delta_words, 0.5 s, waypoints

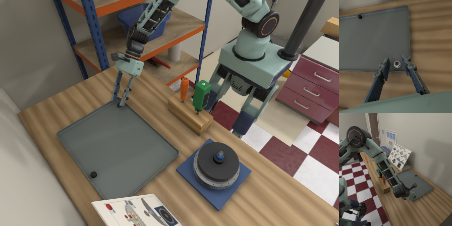R -205 649 621, -33 77 -54, -85 1 53, 37. Base. Camera 697, 2 77 64, 100 -2 0

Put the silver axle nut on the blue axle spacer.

R down 14 near 1 tipaway 0
